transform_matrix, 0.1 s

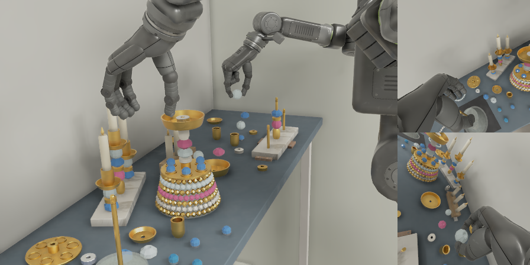R 442 -265 182, 4 -4 -100, 70 71 0, 14, tips 15 27 124, 15 67 125, 7 45 63, -10 43 56, -22 42 51. L 328 434 337, 0 -20 -98, -100 0 0, 47, tips 15 -16 124, 21 -78 126, 4 -78 125, -12 -78 122, -27 -80 109. Base. Camera -25 1019 518, 40 -86 -32, -91 -41 -5
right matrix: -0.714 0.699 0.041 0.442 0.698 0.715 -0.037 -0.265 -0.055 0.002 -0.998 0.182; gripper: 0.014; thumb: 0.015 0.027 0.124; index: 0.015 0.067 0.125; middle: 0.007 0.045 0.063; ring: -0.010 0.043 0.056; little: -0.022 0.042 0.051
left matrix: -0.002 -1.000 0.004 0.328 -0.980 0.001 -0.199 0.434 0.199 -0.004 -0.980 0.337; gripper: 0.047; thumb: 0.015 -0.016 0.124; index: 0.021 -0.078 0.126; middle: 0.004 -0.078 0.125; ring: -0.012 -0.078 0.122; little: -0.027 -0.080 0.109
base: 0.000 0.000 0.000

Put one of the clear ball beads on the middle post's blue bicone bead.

right matrix: -0.713 0.701 0.033 0.398 0.700 0.713 -0.037 -0.299 -0.049 -0.003 -0.999 0.187; gripper: 0.000; thumb: 0.016 0.041 0.121; index: 0.017 0.053 0.121; little: -0.021 0.041 0.052
left gripper: 0.048; thumb: 0.015 -0.015 0.124
